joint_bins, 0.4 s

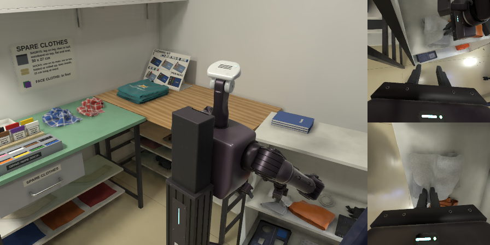R joints 52 23 -80 66 -47 -34 11, 565 -93 493, 31 7 -95, 93 20 31, 8. L joints 79 18 -126 113 -41 -57 -14, 386 10 573, 54 -16 -82, -12 -99 11, 39. Torso joints 530. Base. Camera -848 -666 1661, 65 62 -43, 70 -72 2

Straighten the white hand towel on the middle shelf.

130 123 128 135 121 121 139 15 128 128 128 128 128 128 128 91 128 128 128 128
